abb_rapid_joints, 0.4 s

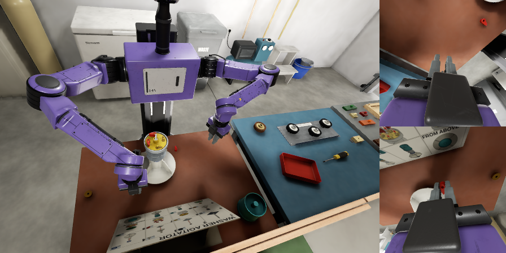R joints 111 38 59 92 -49 -85 75, 547 -189 129, 1 0 -100, -7 -100 0, 14. L joints 110 58 75 125 -48 -104 33, 405 183 182, 0 0 -100, -91 -42 0, 17. Torso joints 661. Base. Camera 816 -153 829, -59 29 -75, 28 95 15
T_ROB_R: MoveAbsJ [111.2,37.7,58.7,91.6,-48.5,-85.3,75.1], vmax, fine, tool0;
T_ROB_R: g_MoveTo 13.8;
T_ROB_L: MoveAbsJ [110.0,57.5,75.1,125.2,-47.9,-103.6,33.4], vmax, fine, tool0;
T_ROB_L: g_MoveTo 16.9;
Set_torso [661.5];
Set_base [0.0,0.0,0.0];

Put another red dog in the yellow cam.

T_ROB_R: MoveAbsJ [121.3,31.5,62.5,91.2,-34.2,-96.4,82.6], vmax, fine, tool0;
T_ROB_R: g_MoveTo 11.5;
T_ROB_L: MoveAbsJ [109.9,57.6,75.1,125.3,-48.1,-103.6,33.4], vmax, fine, tool0;
